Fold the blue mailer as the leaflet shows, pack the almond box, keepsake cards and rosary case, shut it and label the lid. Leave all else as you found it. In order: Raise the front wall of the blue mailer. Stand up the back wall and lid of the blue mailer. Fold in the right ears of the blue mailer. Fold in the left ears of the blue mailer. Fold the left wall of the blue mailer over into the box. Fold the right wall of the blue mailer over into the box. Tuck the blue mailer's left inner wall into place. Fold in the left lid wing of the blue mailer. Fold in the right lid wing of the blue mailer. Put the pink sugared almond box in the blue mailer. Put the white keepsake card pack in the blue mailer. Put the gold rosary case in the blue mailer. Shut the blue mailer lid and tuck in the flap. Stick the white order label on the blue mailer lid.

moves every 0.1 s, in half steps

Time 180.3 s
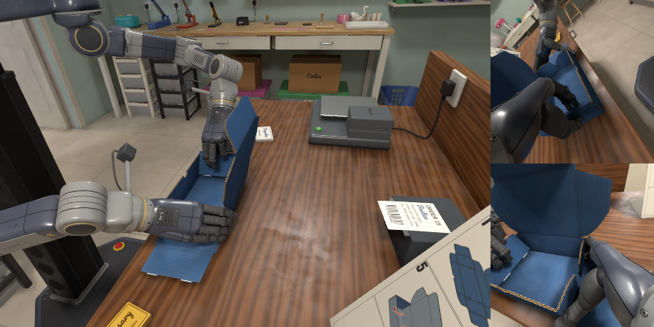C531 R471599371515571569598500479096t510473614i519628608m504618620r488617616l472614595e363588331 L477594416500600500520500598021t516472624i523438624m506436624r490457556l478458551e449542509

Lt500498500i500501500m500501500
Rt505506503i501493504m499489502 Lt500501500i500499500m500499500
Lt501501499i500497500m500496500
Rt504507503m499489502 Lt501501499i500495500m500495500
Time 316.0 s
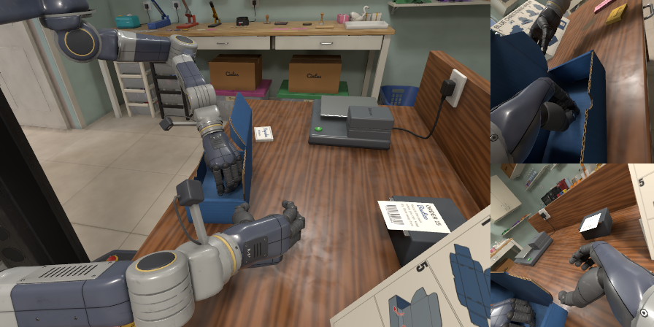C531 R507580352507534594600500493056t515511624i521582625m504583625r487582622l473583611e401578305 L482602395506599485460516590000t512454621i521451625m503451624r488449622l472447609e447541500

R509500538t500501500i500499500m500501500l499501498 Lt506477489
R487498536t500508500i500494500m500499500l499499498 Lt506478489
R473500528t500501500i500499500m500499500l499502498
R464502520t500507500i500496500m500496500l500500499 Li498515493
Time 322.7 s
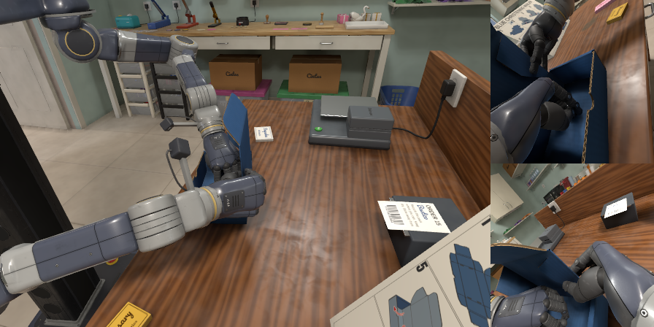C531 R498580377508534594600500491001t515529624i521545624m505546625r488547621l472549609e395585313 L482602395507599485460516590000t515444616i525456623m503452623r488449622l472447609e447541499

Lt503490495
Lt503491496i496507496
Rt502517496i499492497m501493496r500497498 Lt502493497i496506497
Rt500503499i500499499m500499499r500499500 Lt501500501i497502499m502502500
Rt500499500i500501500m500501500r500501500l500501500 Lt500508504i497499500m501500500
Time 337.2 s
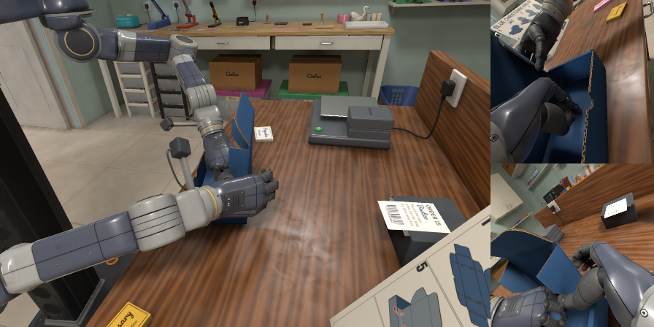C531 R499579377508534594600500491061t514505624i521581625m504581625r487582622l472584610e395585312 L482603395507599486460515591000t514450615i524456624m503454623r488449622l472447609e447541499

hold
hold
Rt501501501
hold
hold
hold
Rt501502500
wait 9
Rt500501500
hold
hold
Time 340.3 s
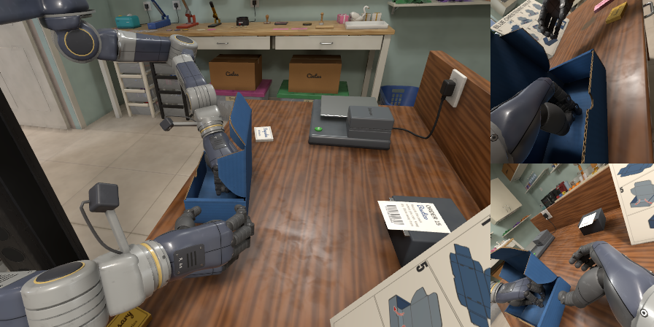C531 R485574343509534594600500490056t515510624i521581625m504581625r487582622l472584610e382583307 L482602395507599486460515590000t514450615i524456624m503454623r488449622l472447609e447541499

hold
hold
hold
R500500500
R499500496498498500500t500496500i500505500m500505500r500505500l500505500 L495518505
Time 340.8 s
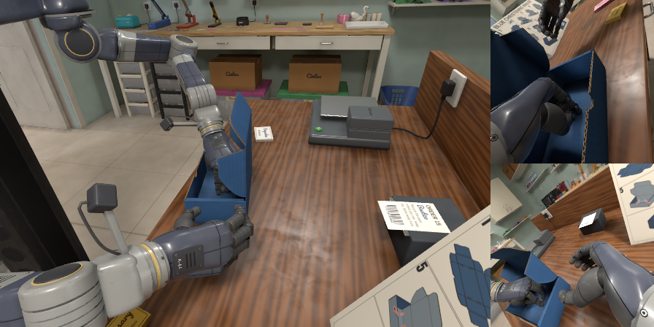C531 R485574343508534594600500491055t515511624i521581625m504581625r487582622l472584610e382583307 L482602395507599486460515590000t514450615i524456624m503454623r488449622l472447609e447541499

R494500479491488494500t500489500i500512500m500512500r500512500l500509498 L492482501
R487498457484480487500 L484440497504502503500e507464505
R481494448483476483500l500505498 L474412495500502500500t496509503e506448509
R477494447483474483500 L464412500i501497501m500497501e499452516
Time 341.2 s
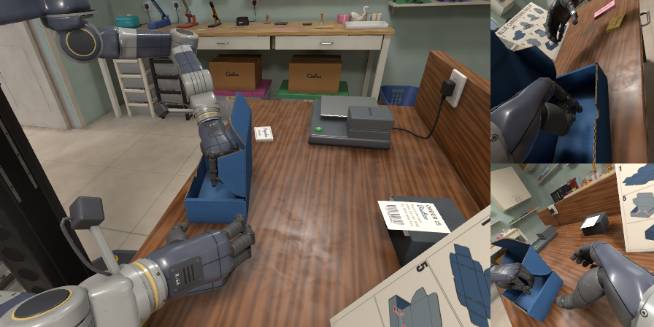C531 R483575335500543590600492504076t515501624i521593625m504593625r487593622l473590609e384579302 L479592395505599488461513591000t514452616i526451625m503452625r488449622l472447609e448534500

R479496449480474484500 L453428512e488462524
R483496450480476484500 L448446527e476466532
R482496452483476483500 L453462546
R482496452483476483500 L460474562i498501500
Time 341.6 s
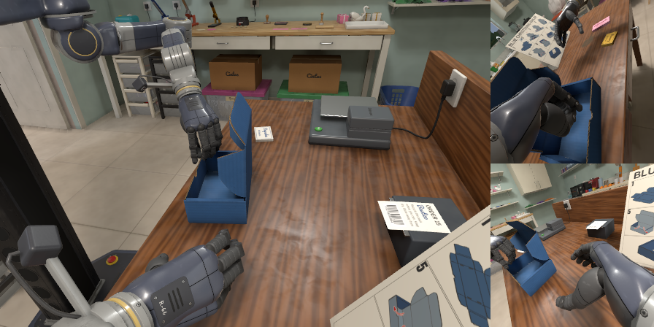C531 R478574323489556582595481525077t515500624i521593625m504593625r487594622l472593608e388572295 L469579401506599488461514591000t514453616i527449626m503452625r488449622l472447609e442527508

R482496452480476484500 L474482577t495514504i498499500m499496502
R480498452480474484500 L486488587i498499500e414490558
R481498450480474484500 L494492588500496500500t497511503i498499500m500498500e409492553
R481498450480476484500 L500494581502492502500t501503502i498500500m501500500e420500538
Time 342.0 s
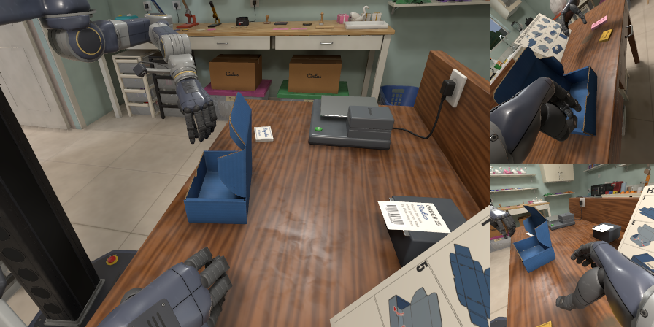C531 R474574311482570570585476546077t515500624i521593625m504593625r487594622l472593608e393564289 L465576419506599487460514590003t510466620i524448626m503449626r488449622l472447609e423525521

R480496452480476484500 L506494566502484502500t502501502e441492522
R480496452480474484500 L511496551502476502500t502504502i499501500m501501500
R480498452482474485500 L513498539503472505500t503492499i499507498m501504498
R481498450482476485500e515460484 L514496533503468505500t504480494i498513495m501507496
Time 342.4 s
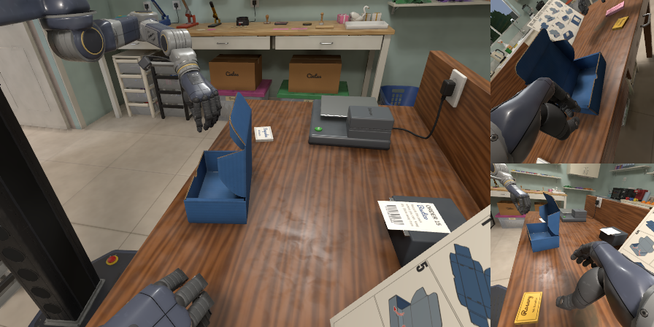C531 R469574300479581555571474565077t515500624i521593625m504593625r487594622l472593608e396557285 L468575431506599490445512583002t512467622i522450626m504450626r488449622l472447609e413522526

R481498450480476484500e511458484 L515496531504466503500t505472489i498516492m501508495
R478498451480476484500 L515496531504466503500t503481492i498510495m500505497
R478498451480474484500 L514498533503464505500t502492497i500505498m500502499
R480498452480474484500e505454485 L515496531503464505500t502501501i501501500m499500500
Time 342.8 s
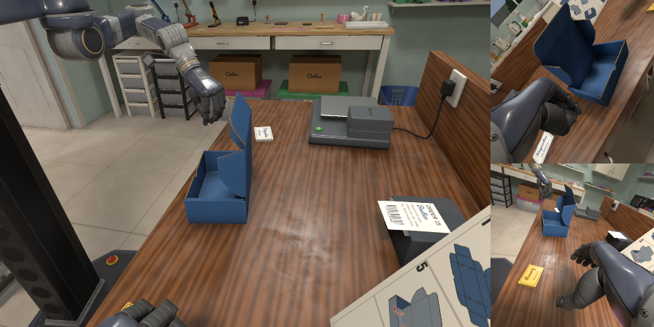C531 R464574288481590538554477581077t515500624i521593625m504593625r487594622l472593608e398549282 L472574438505600494424508565000t513457620i524455624m504452624r488449622l472447609e410518527

R480498454480476484500e499454484 L515496531504466503500t500508503i498495502m500499501
R478496451480476484500e500462488 L515496531504466503500i499497501
R476498451480474484500e498462489 L513498531501466504500t501505501
R476498451482476485500e496462489 L515498531501466504500t501497499i499503499m500501499
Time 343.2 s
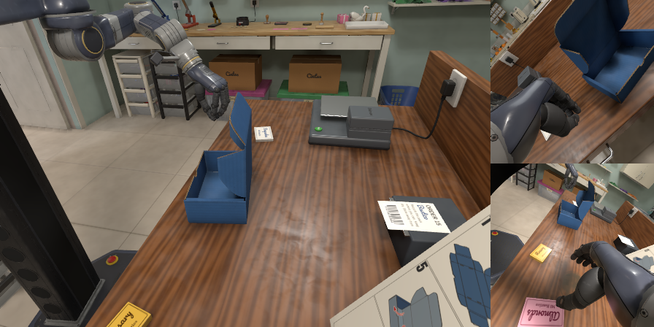C531 R460574276486597521535485592077t515500624i521593625m504593625r487594622l472593608e398539279 L475573445503600497410504543000t513464622i522451625m504451625r488449622l472447609e410516526

R478498451483476483500e497470491 L514496533504466503500t503484494i499509496m501504497
R478498451481474482500e495474493 L515496531504466503500t504475489i498514493m501507496
R478498451480474484500e495476495 L515496531503466505500t503481492i498511495m501505497
R478500455482478487500e493482495 L513496529503468505500t502492497i499506497m500503499
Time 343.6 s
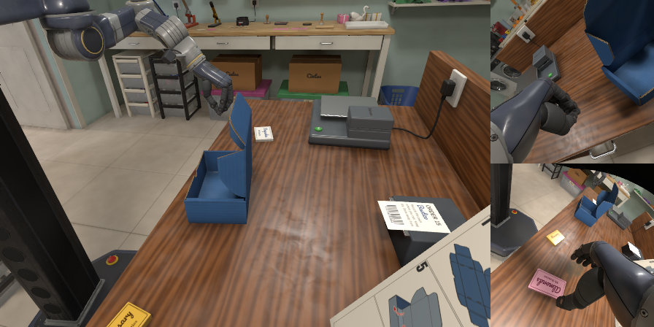C531 R455574264496600505515495599077t515500624i521593625m504593625r487594622l472593608e396533277 L479573452500600499402501517000t513457620i521452625m504452624r488449622l472447609e413514526

R487498473490486490500 L507498518502480500500t501501500i500502499m500501500
Lt500508502i500498501m500499501
R498498502498500500500
hold
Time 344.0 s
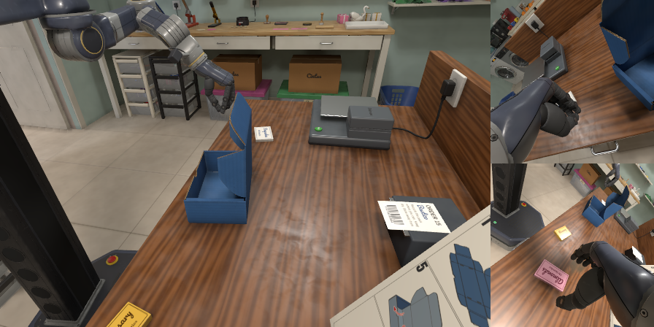C531 R454574260500600500509500600077t515500624i521593625m504593625r487594622l472593608e395532276 L480572454500600500400500508000t513463622i522451625m504451625r488449622l472447609e414514525

Lt501497499i499503499m500501499
Lt503484495i498509496m500504498
Lt504475489i498514493m500507496
L497500504t503481492i499511495m500505497
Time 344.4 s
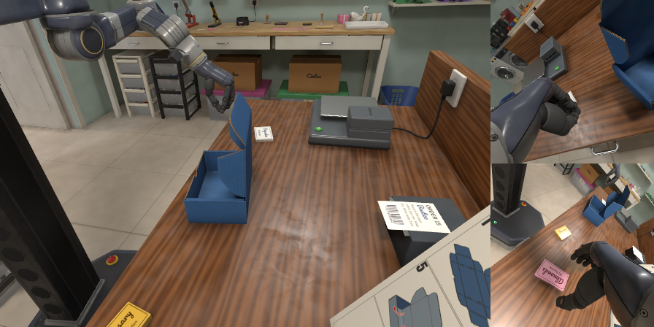C531 R454574260500600500509500600077t515500624i521593625m504593625r487594622l472593608e395532276 L480572454500600500400500509000t513458621i520452625m504452624r488449622l472447609e414513525

R497500504 Lt503491497i501507497m501502499
Lt502501500i500502499m501500500
R498498502 L498498502500500502500t500509503i497495502m500499501
Lt500508502m500499500
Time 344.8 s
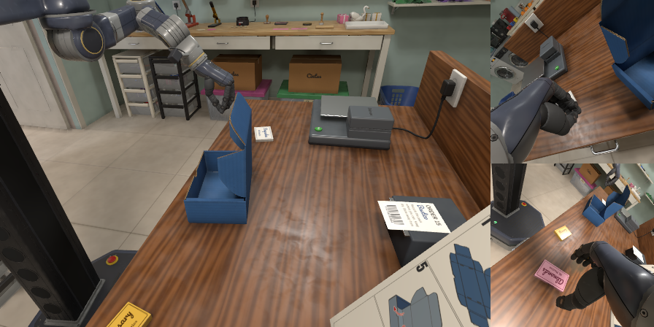C531 R454574261500600500509500600077t515500624i521593625m504593625r487594622l472593608e394532276 L480572455500600500400500509000t513458621i522452625m504451625r488449622l472447609e414513525

hold
R498518510 Lt501497499i499503499m500501499
R496552522 Lt502485495i499509496m500504498
R495574528 Lt504475489i498514493m501507496
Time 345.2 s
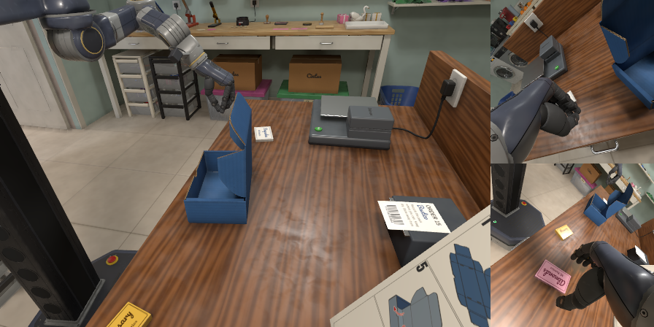C531 R454580263500600500509500600077t515500624i521593625m504593625r487594622l472593608e393536277 L480572455499600500400499509000t514460621i522452625m504452624r488449622l472447609e414513525

R495578528500502500500e484544507 Lt503481491i498511494m501505497
R496572524e488536508 Lt502492497i500506497m500503499
R497562516e494530509 Lt501501500i501502499m499500500
R498550510 Lt500508502i499498501m500499501
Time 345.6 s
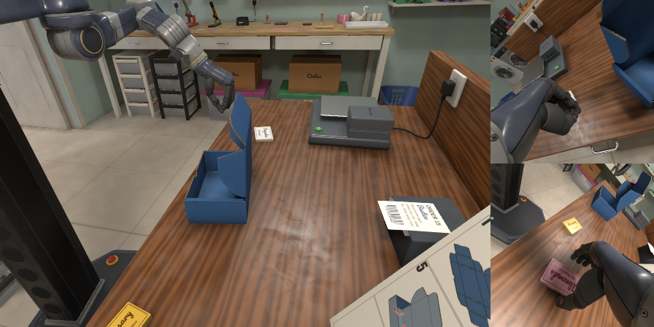C531 R453596268500600500510500599077t515500624i521593625m504593625r487594622l472593608e390545279 L480572455499600500400499509000t514457620i523452625m504452624r488449622l472447609e414513525

R499542506
R497528504
R498510500 Lt501497499i500503499m500501499
R498500500 Lt502484495i499509496m500504498
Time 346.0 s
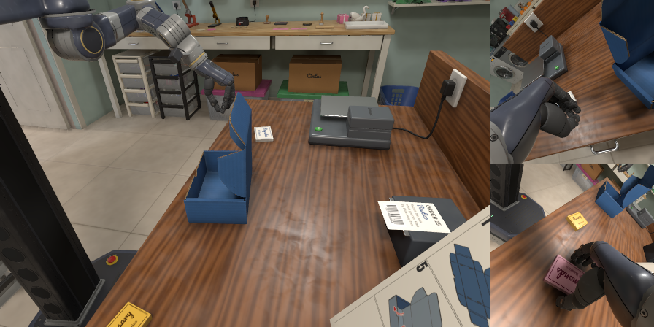C531 R453603268500600500510500599078t515500624i521593625m504593625r487594622l472593608e390548280 L480572455499600500400499509000t514463622i522451625m504451625r488449622l472447609e414513525

Lt504475489i498514493m500507496
Lt503481492i498511495m501505497
Rt500506500i500494500m500495500r500496500l500495501 Lt502492497i500507497m501502499
Lt502501500i501502499m501500500
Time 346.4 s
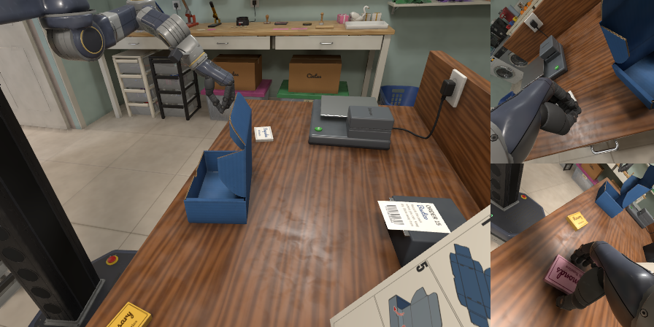C531 R453603268500600500510500599075t515502624i521591625m504593625r487593622l473591608e390548280 L480572455499600500400499509000t514457620i524453624m504452624r488449622l472447609e414513525

Rt500505500i500495500m500494500r500496500l500495501 Lt500508502i498497501m500499501
Rt499505500i500495500m500495500r500495500l499499499
Rt499505500i500495500m500495500l499501499
Rt500505500i500495500m500495501r500495500l499503498 Lt501497499i500503499m500501499
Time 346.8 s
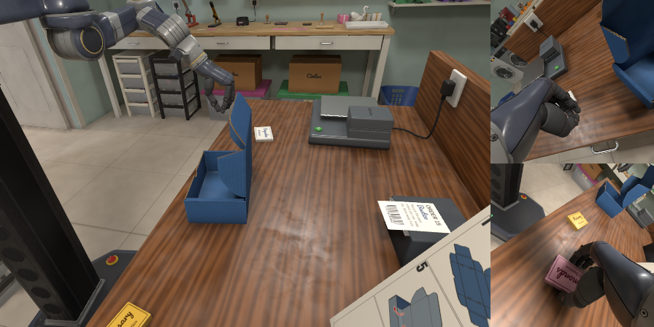C531 R453603268500600500510500599061t515509624i521584625m504587625r487587622l473582611e390548280 L480572455499600500400499509000t514464622i522450625m504451625r488449622l472447609e414513525

Rt500504500i500495500m500495501r500495500 Lt502484495i499509496m500504497
Rt500504500i500495500m500495500r500495500l499504498 Lt504475489i498514493m500507496
Rt500499500i500495500m500495500r500495500l499508498 Lt503481492i498511495m500505497
Rt500499500i500501500m500495500r500495500 Lt502492497i500507497m500503499
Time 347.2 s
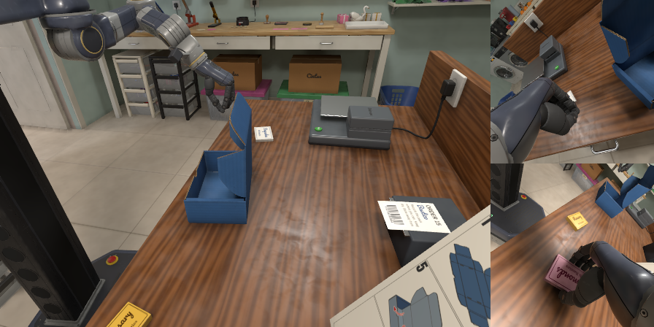C531 R453603268500600500510500599054t515511624i521580625m504581625r487580622l473584611e390548280 L480572455499600500400499509000t513457620i520451625m504452624r488449622l472447609e414513525

Ri500501500m500495500r500495500 Lt502501500i501502499m501500500
Ri500501500m500495500r500495500 Lt500508502i499498501m500498501
Rm500495500r500500499
Rt500505500i500498500m501500500r500499500
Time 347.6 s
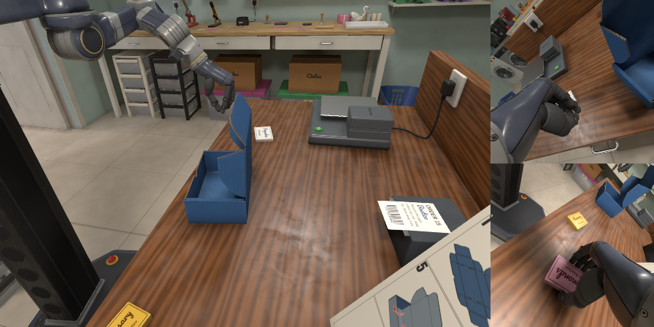C531 R453603268500600500510500599055t515509624i521580625m504577625r487577622l472590609e390548280 L480572455499600500400499509000t514463622i522450626m504451625r488449622l472447609e414513525

Rt500513499i500494499m500499499 Lt501491497i499506497m500503498
Rt501521498i500490499m500496499r500498500 Lt503479492i498512494m501506497
Rt501521497m500494499r501496499l500499500 Lt504476489i498513493m501507496
Rt501521497i500490499m500493499 Lt502486494i498508496m501503498
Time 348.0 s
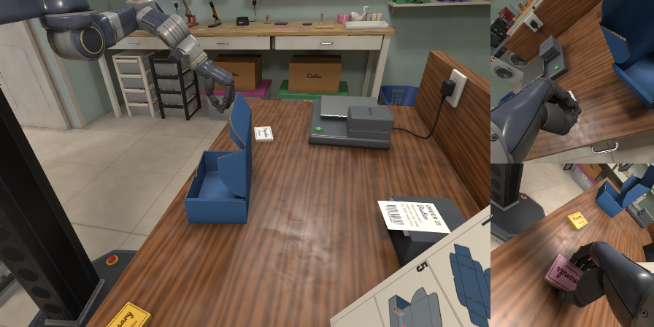C531 R453603268500600500510500599051t516512624i521579625m504578625r487577622l472590609e390548280 L480572455499600500400499509000t514457620i522452624m504452624r488449622l472447609e414513525

Rt500521497i500489499m500492499 Lt502497499i500504499m500501500
Rl500498500 Lt501506502i502500501m500499501
Lt500508502i499498501
hold
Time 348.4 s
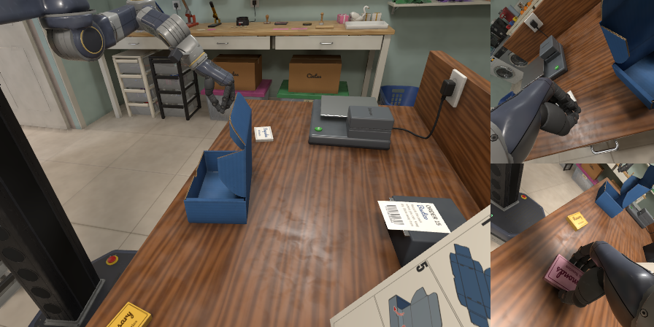C531 R453603268500600500510500599051t516512624i521578625m504578625r488577622l472587609e390548280 L480572455499600500400499509000t514461622i522451625m504451625r488449622l472447609e414513525

Li500499500
Rt499521497l500499500 Lt502491497i500506497m500502498
R498492500 Lt503479492i499512494m500505497
R498476500 Lt504476490i498513494m500506497
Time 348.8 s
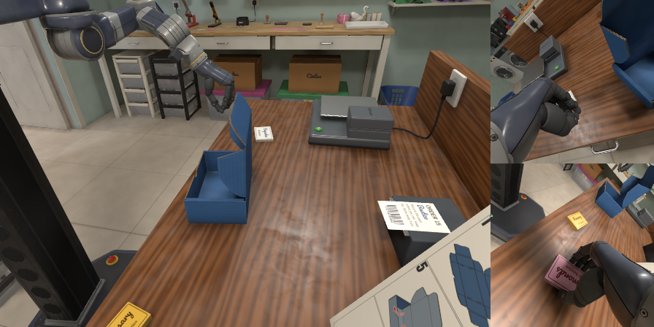C531 R453602268500600500510500599051t516512624i521578625m504578625r488577622l472586609e390547280 L480572455499600500400499509000t514459621i523453624m504452624r488449622l472447609e414513525

R500458502l500499500 Lt502486495i497507497m501503499
R500448502 Lt502497499i499503499m501501500
R498440502e498472489 L498500502t502506501i502500500m500499500
R498434502e498468489 Lt500508502i501499501m499499501
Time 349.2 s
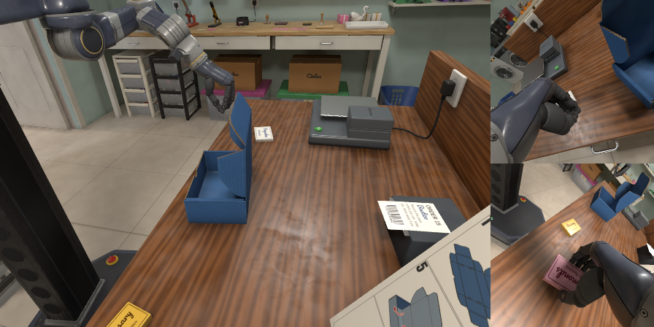C531 R453592268500600500510500599051t516512624i521578625m504578625r488577622l472585609e389543278 L480572455499600500400499509000t514458621i522451625m504451624r488449622l472447609e414513525

R498430502l500499500e500462490
R500428502e498452489 Lt500504501m500499500
R498444502e499462492 Lt502491497i499506497m501503498
R498474502e503484496 Lt503479491i498512494m501506496
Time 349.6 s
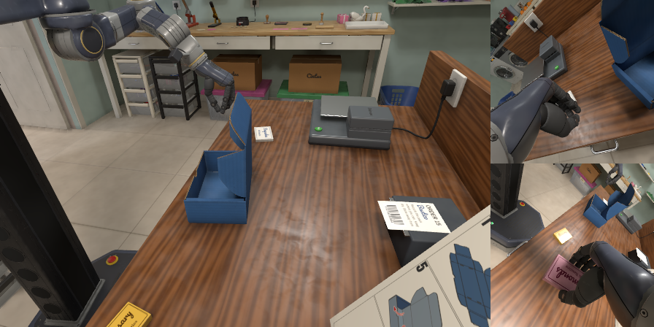C531 R453577268500600500510500599051t516512624i521578625m504577625r488577622l472584609e389534276 L480572455499600500400499509000t514462622i522452625m504451624r488449622l472447609e414513525

Lt504476489i498513493m501507496
Rt499521497l500499500 Lt502486494i498508496m500503498
Lt502497499i500504499m500501500
R500498524500506500500e486496498 L514500515500496498500t502501500i502500500m500497501r499497501l499496501
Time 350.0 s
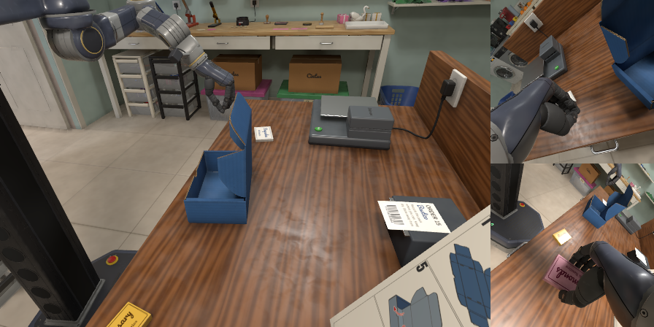C531 R453577268500600500510500599051t515512624i521578625m504577625r488577622l472583609e389534276 L480572454499600500400499509000t514457620i521451625m504452624r488449622l472447609e414513525

R500498565500518500500e458502497 L544504536500490498500t501516503i502481504m499481504r499483502l497482503
R499496593500526500500e445516500 L564508550500484500500t500536504i502463504m498463503r499465501l498469501
R502496604500528498500e451524503 L568508553500482500500t500538503i501462501m500463500r500465499l501469498
R502498602500528498500e460524505 L569506555500482500500i499476498r501477498l502481496
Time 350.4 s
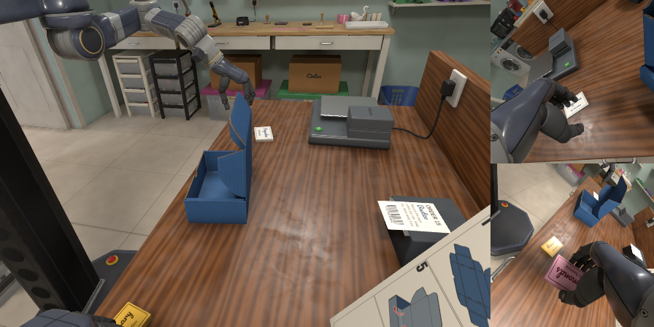C531 R454577286500600499527501596051t515512624i521578625m504577625r488577622l472583609e378537276 L493574464500600500400500498056t514489625i523417629m503418627r487416624l470417611e417515524

R500498602502528500500e470534509 L570506553500482500500t500513499i498485497m501488498r501489498l502487496
R502498602502528498500 L552504540500486498500i499494498l502493497
R502498600500528498500 L521502518
R500496600500526500500
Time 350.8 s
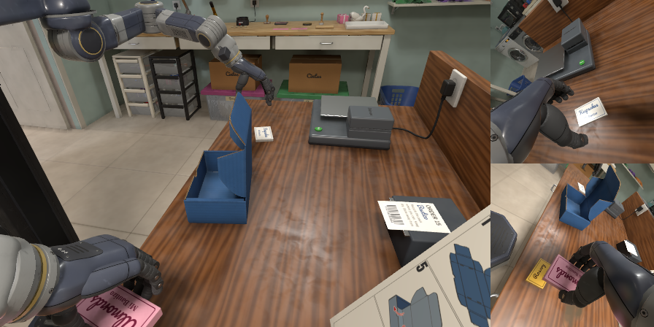C531 R456577309500600499547501588051t515512624i521578625m504577625r488577622l472583609e373543278 L504575472499600500401499488081t514501624i522405626m504406626r488406622l472405607e420516523

R500496600500526498500e500504502 L496498501l500501501
R502498600502528498500e506498499 L498498502500500500500t501499501i499501500
R502498600502528500500e521498498 Ll500500501
R502498600500528500500e537496497 Ll500499500
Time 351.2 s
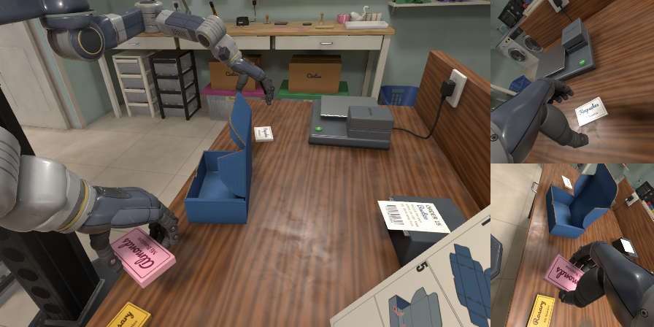C531 R457576331499600500564501577051t515512624i521578625m504577625r488577622l472583609e375543278 L504575472500600500401500488080t515501624i521406626m504406625r488406622l472405607e420516523

R502498600500528498500e551490497
R500498600502528498500e567486500
R500498600502528500500
R500498600500528500500
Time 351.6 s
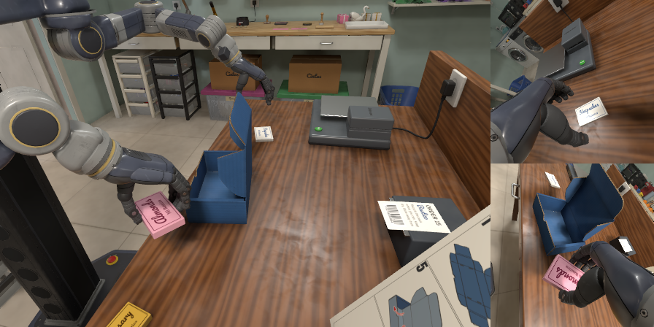C531 R458576353499600499579501562051t515512624i521578625m504577625r488577622l472583609e390540278 L504575472500600500401500488080t515501625i521406626m504406625r488406622l472405607e420516523

R502498600500528498500
R502496600502528498500
R502496600502528500500
R502498600500528500500e640492594
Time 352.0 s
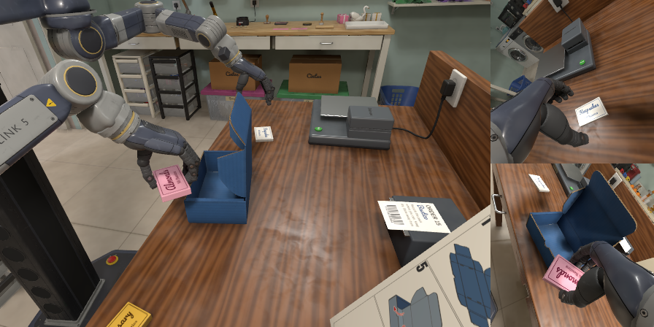C531 R460576376500600500590501544051t515512624i521578625m504577625r488577622l472583609e420540288 L504575472500600500401500488080t515501625i521406626m504406625r488406622l472405607e420516523

R502498600500528498500
R500498600500528498500e610484621
R500498600502528500500e590480630
R500496600502528500500e571484639
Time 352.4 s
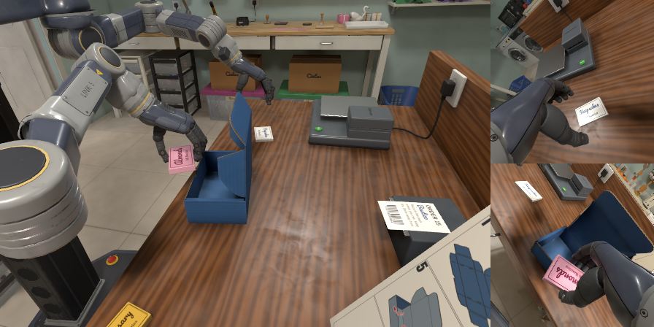C531 R461576398500600500597500523051t515512624i521578625m504577625r488577622l472583609e446537315 L504575472500600500401500488080t515501625i521406626m504406625r488406622l472405607e420516523

R500498600500528500500e553492637
R501498596500526500500e534496630 L498498498
R501498586500524498500e518496613
R501498561500522498500
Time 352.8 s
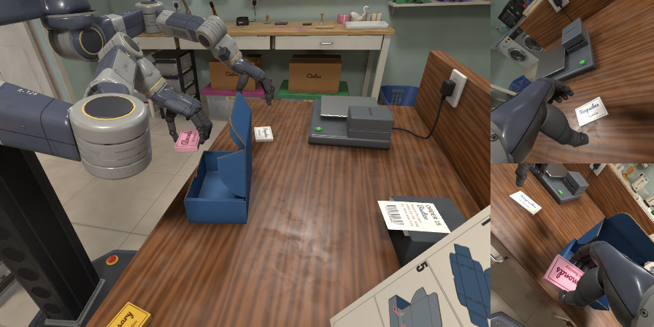C531 R462576419500600499600500503051t515512624i521578625m504577625r488577622l472583609e455535344 L504575472500600500401500488080t515501625i521406626m504406625r488406622l472405607e420516523

R505500531502518500500
R511502494502512500500
R514504456500506498500
R517506428500502498500
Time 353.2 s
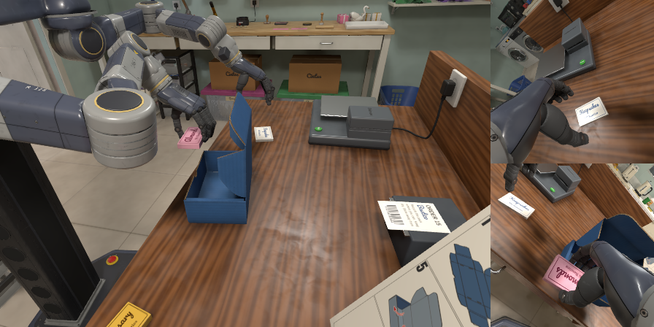C531 R465576419500600500600500492051t515512624i521578625m504577625r488577622l472583609e454536346 L504575472500600500401500488080t515501625i521406626m504406625r488406622l472405607e420516523

R521508414e488504408
R531512418e482504409
R538518434e479506423
R543526451e480510444
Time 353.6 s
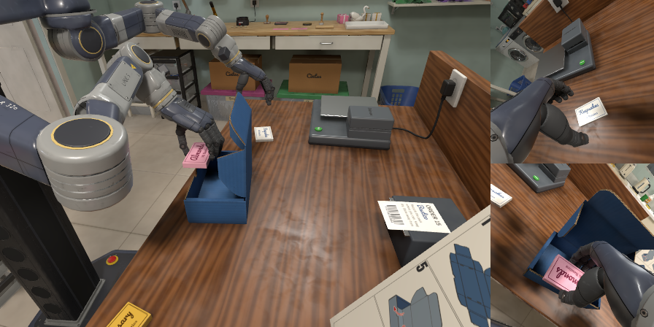C531 R472580402500600500600500492051t515512624i521578625m504577625r488577622l472583609e450538327 L504575472500600500401500488080t515501625i521406626m504406625r488406622l472405607e420516523

R546536468e484510463
R542548483500502500500t499521497i500490499m501493499r499497500l500499500
R530554493e487536494
R517554497
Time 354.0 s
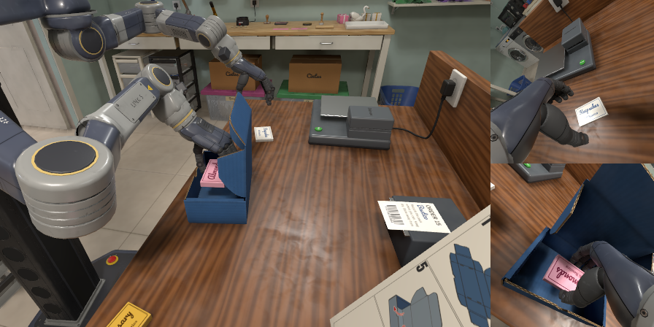C531 R481590398500600500600500491051t515512624i521578626m504578626r487577622l472582609e447543321 L504575472500600500401500488080t515501625i521406626m504406625r488406622l472405607e420516523

R505552497
R498544498
R498536500
R498526498
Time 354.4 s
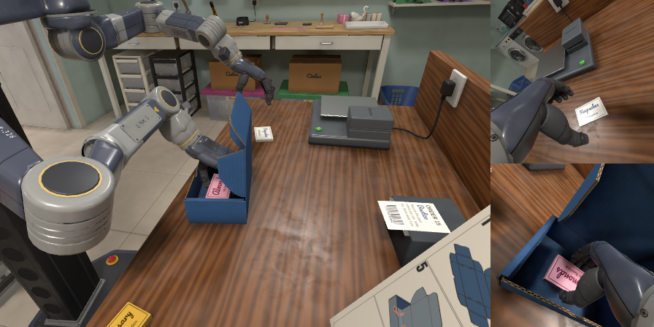C531 R482600397500600500600500491051t515512624i521578626m504578626r487577622l472582609e445549321 L504575472500600500401500488080t515501625i521406626m504406625r488406622l472405607e420516523

R498510500
hold
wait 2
R498500498
R499500496 L499496496
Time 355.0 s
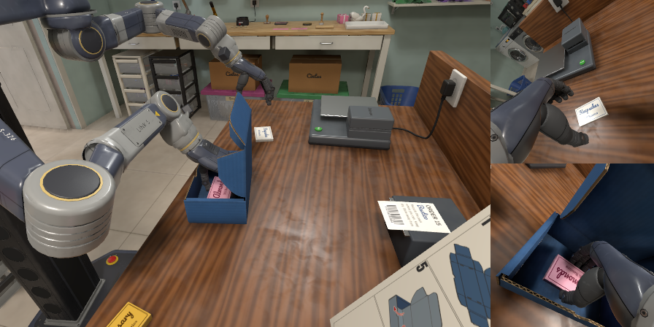C531 R482602397500600500600500491051t515512624i521578626m504578626r487577622l472582609e445550321 L504575472500600500401500488080t515501625i521406626m504406625r488406622l472405607e420516523

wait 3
Rt500511499i500495499m500496499r500498500
Rt500499500i500499500m500499500r500499500
Rt500499500i500502500m500502500r500502500l500502500
Rt500498500i500503500m500503500r500503500l500503500
Rt500498500i500504500m500505500r500505500
